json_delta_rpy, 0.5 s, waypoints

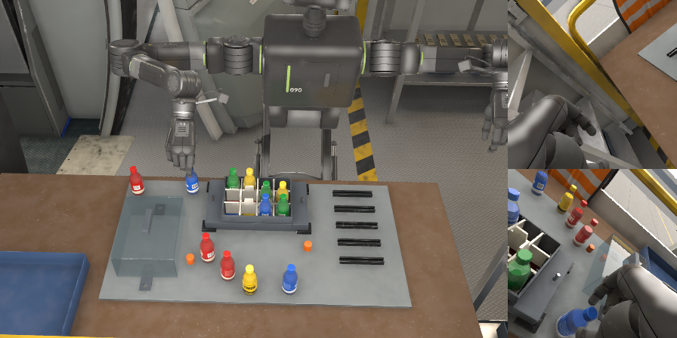R 412 -330 107, 6 0 -100, 100 -1 6, 19, tips 15 24 125, 15 71 125, 6 44 75, -10 40 66, -22 39 60. L 401 431 212, 6 0 -100, -100 1 -6, 20, tips 15 -22 124, 15 -72 126, 7 -43 74, -10 -40 66, -21 -39 59. Base. Camera 1336 -132 1087, -69 -2 -73, -3 100 0

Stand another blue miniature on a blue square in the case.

{"right": {"position": {"x": 0.2, "y": 0.2, "z": -0.7}, "rotation": {"roll": 0.0, "pitch": -0.1, "yaw": 0.0}, "grip": 0.11, "thumb": {"thumb_x": 0.0, "thumb_y": 6.0, "thumb_z": 0.0}, "index": {"index_x": 0.0, "index_y": -5.0, "index_z": 0.0}, "middle": {"middle_x": 0.0, "middle_y": 0.0, "middle_z": 0.1}, "little": {"little_x": 0.2, "little_y": 0.0, "little_z": 0.1}}, "left": {"position": {"x": -0.1, "y": 0.2, "z": 0.0}, "thumb": {"thumb_x": 0.0, "thumb_y": -0.1, "thumb_z": 0.0}, "index": {"index_x": 0.5, "index_y": 0.0, "index_z": -0.8}, "middle": {"middle_x": 0.0, "middle_y": -0.2, "middle_z": -0.1}, "ring": {"ring_x": 0.0, "ring_y": 0.0, "ring_z": -0.6}, "little": {"little_x": -0.6, "little_y": 0.0, "little_z": -0.5}}, "base": {"forward": 0.1, "left": 0.1, "turn_left": 0.0}}
